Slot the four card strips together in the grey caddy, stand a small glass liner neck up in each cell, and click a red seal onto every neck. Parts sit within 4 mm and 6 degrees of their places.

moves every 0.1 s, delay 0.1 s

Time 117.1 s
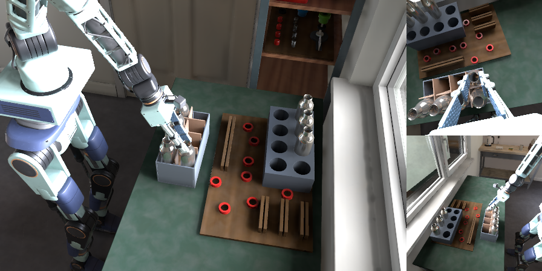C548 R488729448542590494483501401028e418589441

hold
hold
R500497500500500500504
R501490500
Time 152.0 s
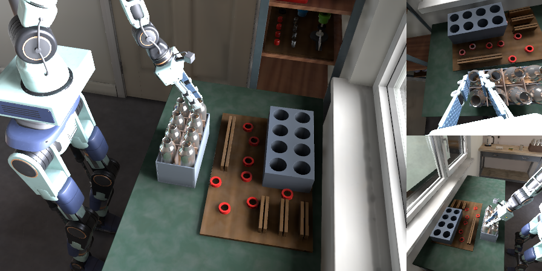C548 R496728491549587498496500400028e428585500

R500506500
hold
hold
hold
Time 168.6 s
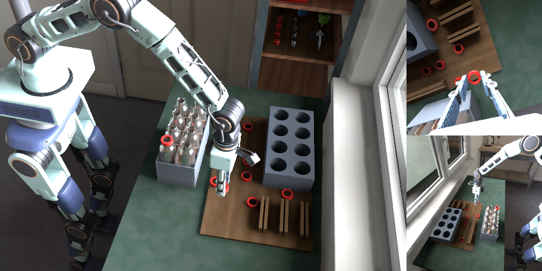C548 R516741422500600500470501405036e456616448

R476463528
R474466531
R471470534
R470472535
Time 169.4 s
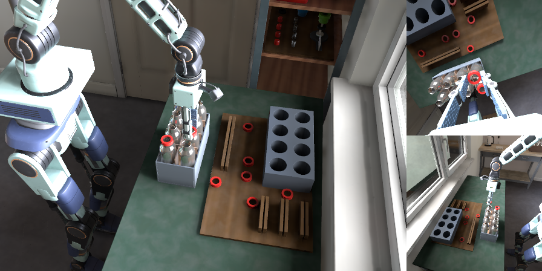C548 R489712453500600500470500405036e426583469

R474492532
R480501524
R488508514
R494510506
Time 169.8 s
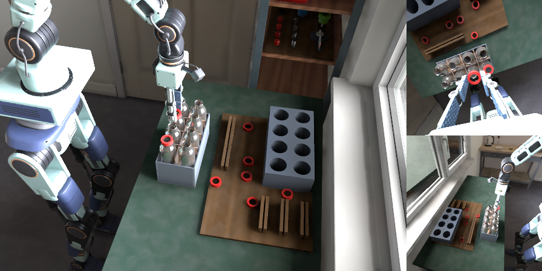C548 R481711463500600500470500404036e419579474

R499508502
R500505501
hold
hold
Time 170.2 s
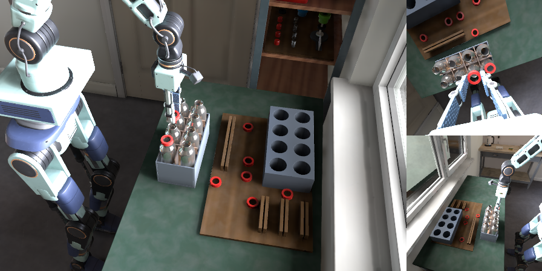C548 R480714464499600500470500404036e421580474

hold
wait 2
R499506501
R497512503
R496516503
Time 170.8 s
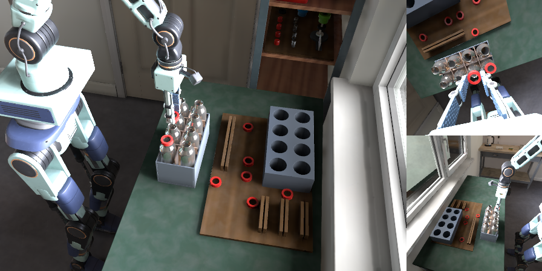C548 R479716465499600500470500404036e422580474

R497518502
R498517501
R499514500
R500511500
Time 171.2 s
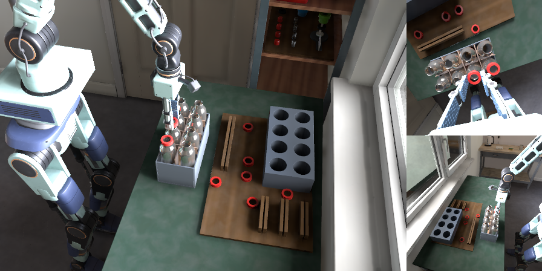C548 R478723465499600500470500404036e426582473

R500508500
R500507500
R500508500
R500508500
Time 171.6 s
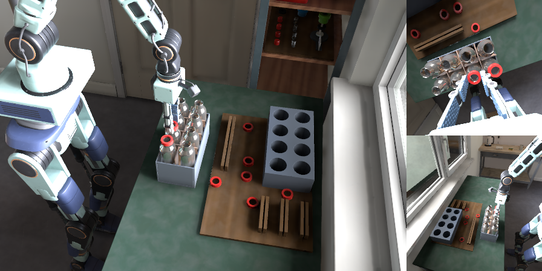C548 R478726465499600500470500404036e429584472

R500510500
R500512500
R499513500
R498513500
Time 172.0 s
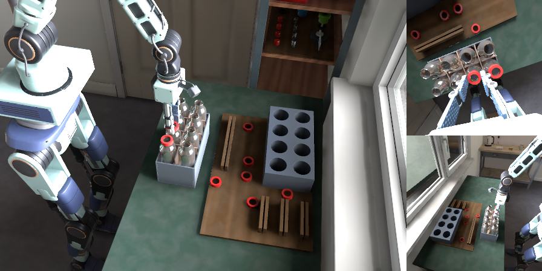C548 R479727465500600500470500405036e430584472

hold
hold
hold
R500505500
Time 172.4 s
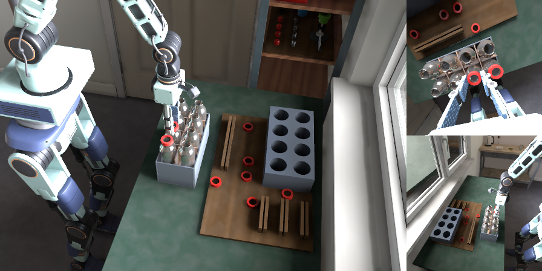C548 R478728465500600500470500405035e431585472

R500501500500500501510
R500500500
hold
hold
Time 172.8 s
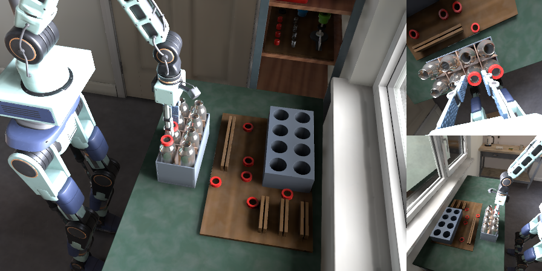C548 R478728465499600500470500405046e431585472

R500498500
R500491500
R501483501500500500508
R506475503
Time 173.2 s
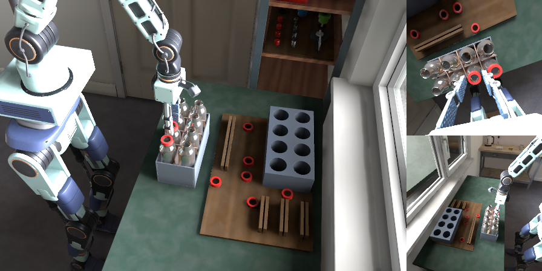C548 R478725465499600500470500405046e429584472

R512472507
R524480514
R535491520e515507501
R541502524e527514501
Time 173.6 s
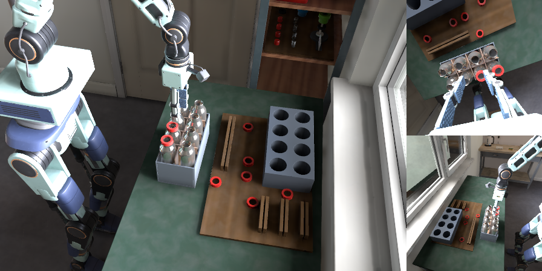C548 R489715471499600500470500404054e428583475

R543509525e533518505
R544514526e535521508
R544516525501500499500e535524509
R543518525
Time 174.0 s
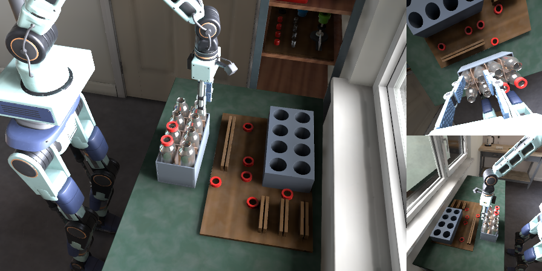C548 R505720481498600500470500405054e439589477

R542520524
R541523524
R540525523
R538528522
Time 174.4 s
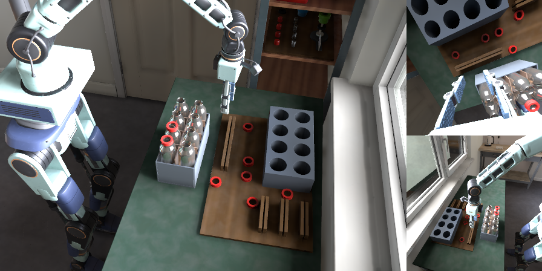C548 R524729491498600501470500405054e454603482

R535532520
R531536517
R527539515
R520538510
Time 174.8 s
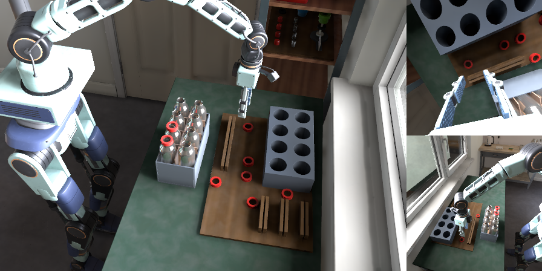C548 R538744500498600501470500405054e467621487

R512534506
R506524502
R503515501
R501509500
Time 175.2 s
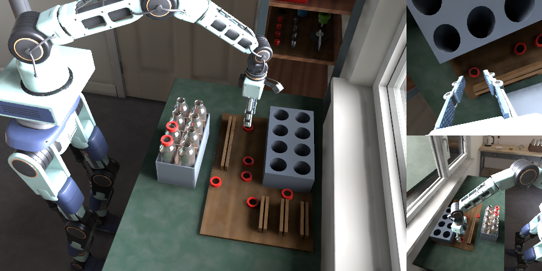C548 R543757502499600501470500405054e473636490

R500506500
hold
hold
R500500500
hold
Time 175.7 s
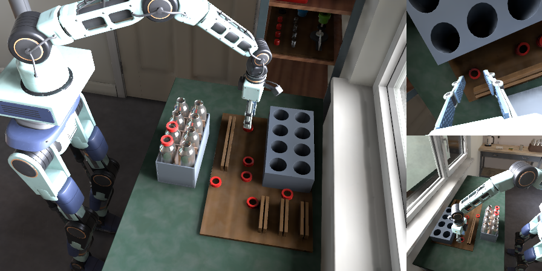C548 R543759502499600501470501405054e473637490

hold
R500506499
R500512499
R500516500
R500517500
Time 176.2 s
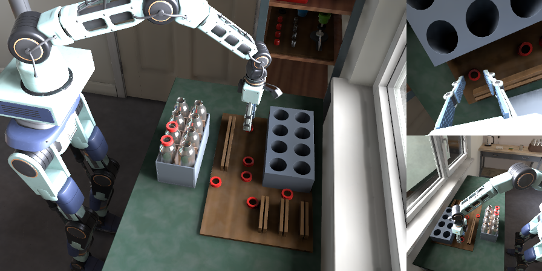C548 R543762502499600501470501405054e474639490

R500513500
R500509500
hold
hold
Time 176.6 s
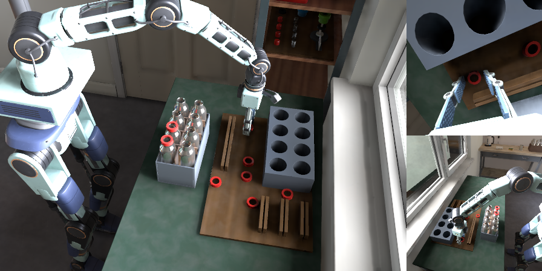C548 R543767502499600501470501405054e475644490

hold
R500500500500500500460
R500500500500500500460
R500500500500500500460
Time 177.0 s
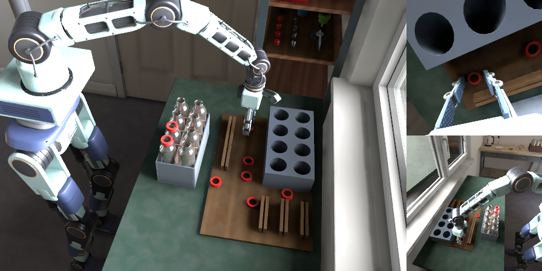C548 R543767502499600501470501405050e475644490

R500500500500500500460
R500500500500500500490
R500500500500500500490
R500500500500500500490
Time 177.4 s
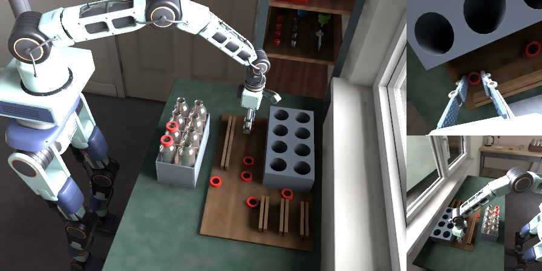C548 R543767502499600501470501405036e475644490

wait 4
R500491500
R500480500
R498467499
R494459498
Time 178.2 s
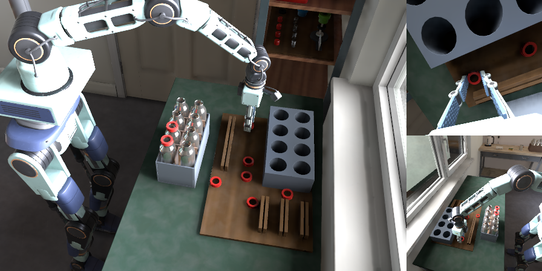C548 R544763502500600501470501405036e474640490

R487454495
R479453492
R472456489
R466459487
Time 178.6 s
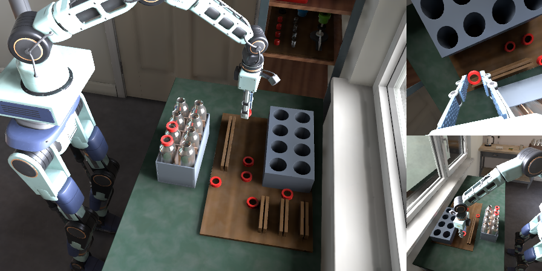C548 R537741499500600501470501405036e465616487

R462465485
R460469483
R457471482
R455473482
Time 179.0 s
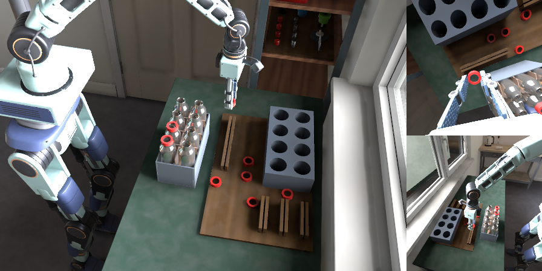C548 R522728494500600501470501405036e454602484

R454475482
R454477482
R454478482
R456481482
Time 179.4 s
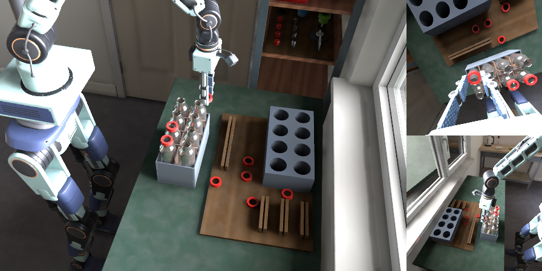C548 R499715485500600501470501405036e432584480

R461489484
R469498487
R481505493
R492508497
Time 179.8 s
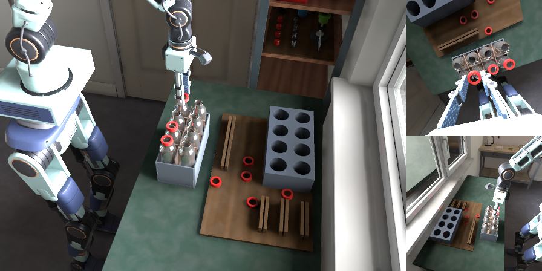C548 R485711479500600501470501405036e422580479

R497508499
R499505499
R500502500
hold
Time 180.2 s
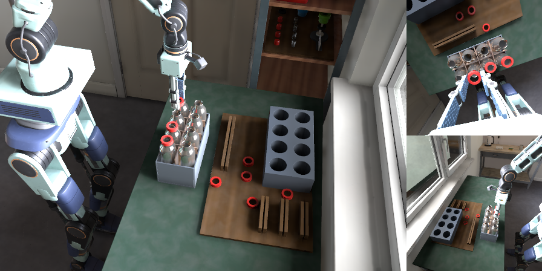C548 R483714478499600501470500405036e423580478

hold
hold
hold
R499505501
R497511502
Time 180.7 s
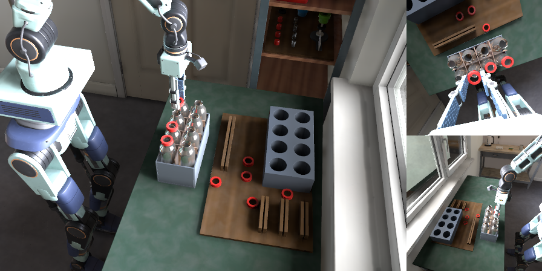C548 R482715479499600501470500405036e423580478

R496517502
R497519501
R498517501
R499514500
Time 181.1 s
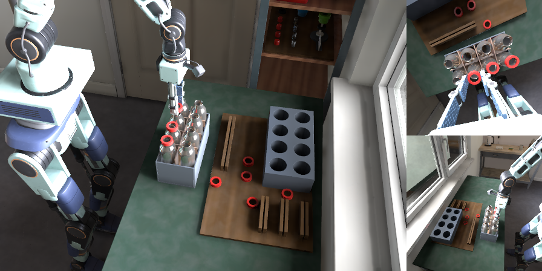C548 R481721479499600501470500405036e427582478

R500511500
R500508500
R500507500
R500507500
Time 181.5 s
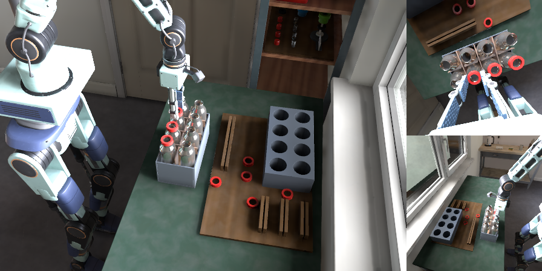C548 R481726479499600501470500405036e431584478

R500507500
R499509500
R499511500
R499513500
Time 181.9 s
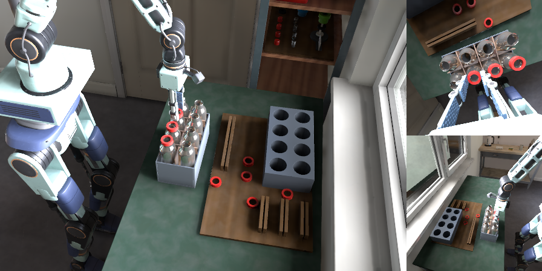C548 R481727479500600501470501405036e432584478

hold
hold
hold
hold
R499505500
